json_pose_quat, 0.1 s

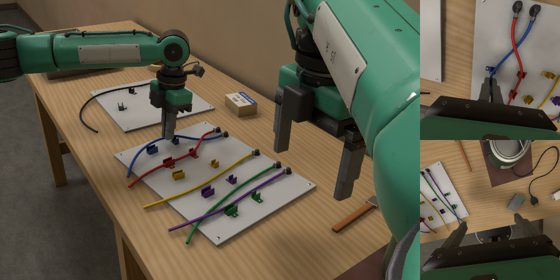R 638 -54 234, 0 0 -100, 0 -100 0, 110. L 635 424 42, -12 -2 -99, 18 -98 0, 4. Camera 312 -378 527, 41 76 -50, 88 -48 1
{"right": {"position": [0.638, -0.054, 0.234], "rotation": [0.001, 1.000, -0.001, -0.001], "gripper": 0.110}, "left": {"position": [0.635, 0.424, 0.042], "rotation": [0.007, 0.994, 0.089, -0.063], "gripper": 0.004}}

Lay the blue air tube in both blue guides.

{"right": {"rotation": [0.000, 1.000, -0.001, 0.000]}, "left": {"position": [0.635, 0.424, 0.041], "rotation": [0.006, 0.994, 0.093, -0.053], "gripper": 0.000}}
